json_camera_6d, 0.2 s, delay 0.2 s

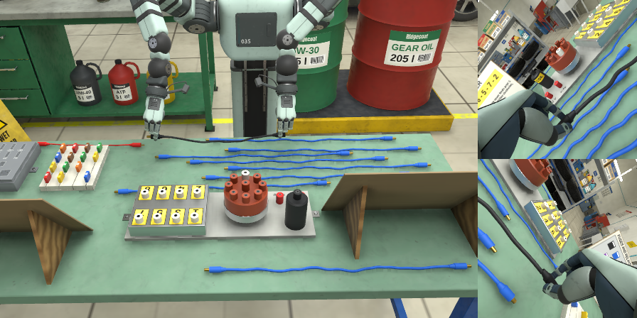R -254 -73 1296, -16 79 59, -1 60 -80, 4, tips 13 28 105, 14 50 105, 6 38 53, -8 36 47. L 128 -79 1288, -1 80 60, 0 -60 80, 3, tips 15 -29 104, 15 -49 105, 6 -38 53, -9 -36 47. Base. Camera 856, -2 -78 -63
{"right": {"position": [-0.254, -0.073, 1.296], "rotation": [0.987, 0.136, 0.083, -0.015, 0.596, -0.803], "gripper": 0.004, "thumb": [0.013, 0.028, 0.105], "index": [0.014, 0.050, 0.105], "middle": [0.006, 0.038, 0.053], "ring": [-0.008, 0.036, 0.047]}, "left": {"position": [0.128, -0.079, 1.288], "rotation": [-1.000, -0.011, -0.005, 0.002, -0.604, 0.797], "gripper": 0.003, "thumb": [0.015, -0.029, 0.104], "index": [0.015, -0.049, 0.105], "middle": [0.006, -0.038, 0.053], "ring": [-0.009, -0.036, 0.047]}, "base": [0.000, 0.000, 0.000]}

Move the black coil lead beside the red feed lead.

{"right": {"position": [-0.274, -0.071, 1.379], "rotation": [0.984, 0.143, 0.101, -0.010, 0.620, -0.784], "gripper": 0.000, "thumb": [0.014, 0.040, 0.101], "index": [0.015, 0.039, 0.101], "middle": [0.006, 0.038, 0.053], "ring": [-0.008, 0.037, 0.047]}, "left": {"position": [0.108, -0.079, 1.373], "rotation": [-1.000, 0.011, 0.011, 0.002, -0.628, 0.778], "gripper": 0.000, "thumb": [0.018, -0.049, 0.096], "index": [0.017, -0.028, 0.095], "middle": [0.006, -0.038, 0.053], "ring": [-0.009, -0.037, 0.046]}, "base": [0.000, 0.000, 0.000]}
